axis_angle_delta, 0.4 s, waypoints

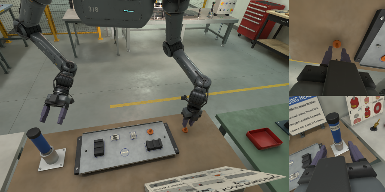R 283 -294 181, 89 -11 -45, -12 -99 0, 72. L 197 398 63, 0 0 -100, 21 -98 0, 31. Base. Camera 751 101 758, -75 5 -66, 2 100 5

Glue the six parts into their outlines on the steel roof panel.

right position: 0.0 0.0 0.0
left position: 0.1 -0.1 -3.4; rotation: 0.35 -0.36 -0.86 0.1
base: 0.0 0.0 0.0
